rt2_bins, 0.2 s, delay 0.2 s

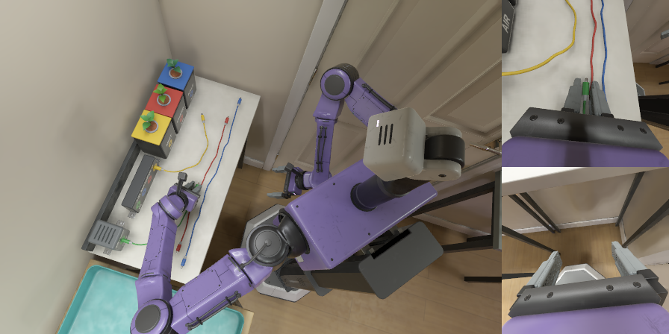R 262 26 819, 47 49 -74, 72 -70 0, 94. L 384 300 872, 33 -56 -76, -85 -52 1, 19. Base. Camera 70 362 1967, 24 -24 -94, -52 -85 8

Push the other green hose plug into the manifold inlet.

0 128 128 128 128 128 128 0 128 129 128 128 128 128 212 128 128 128
